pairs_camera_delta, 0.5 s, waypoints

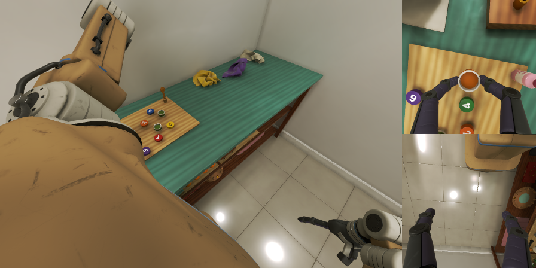R 425 362 503, 0 63 78, -67 -58 47, 126, tips 0 -74 146, 0 74 147. L -420 17 659, -11 73 67, -83 -44 35, 34, tips 0 26 146, 0 -25 146. Base. Head 48 51. Camera 596, 0 -63 -78

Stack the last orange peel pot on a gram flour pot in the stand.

R: position x=-1 y=+0 z=+0 | L: position x=-175 y=+51 z=-86 rotation rx=-0.2 ry=+10.7 rz=+12.9 grip=-15 thumb thumb_x=+0 thumb_y=-10 thumb_z=-2 index index_x=+0 index_y=+15 index_z=-4 | base forward=+0 left=+0 turn_left=+0.0 | head pan=-0.1 tilt=+0.0
